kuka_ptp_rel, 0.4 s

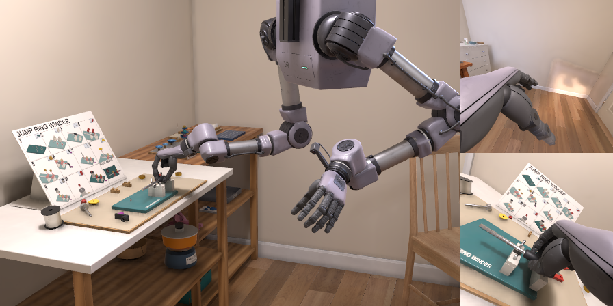R joints -16 0 105 -42 -49 59, 421 -355 79, 27 -17 -95, 71 -63 31, 12, tips 14 32 124, 22 60 125, 5 59 126, -12 42 56, -28 40 51. L joints -58 14 126 -68 -41 147, 243 364 164, 72 -6 -69, -24 -95 -17, 96, tips 15 12 123, 26 -105 124, 5 -106 125, -16 -106 122, -40 -102 103. Torso joints 622. Base. Camera 794 1479 619, -31 -92 -24, -95 33 -2

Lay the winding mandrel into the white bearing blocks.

R: PTP_REL {A1 -0.04, A2 0.10, A3 -1.71, A4 -0.99, A5 1.25, A6 1.61}
R: GRIP(0.3)
R: SET_thumb({thumb_x 1.5, thumb_y -0.6, thumb_z -0.1})
R: SET_index({index_x 0.0, index_y -1.0, index_z -0.8})
R: SET_ring({ring_x -0.2, ring_y 1.4, ring_z -0.7})
R: SET_little({little_x -0.3, little_y 1.3, little_z -1.7})
L: PTP_REL {A1 -0.03, A2 -0.04, A3 -0.01, A4 -0.05, A5 0.03, A6 0.03}
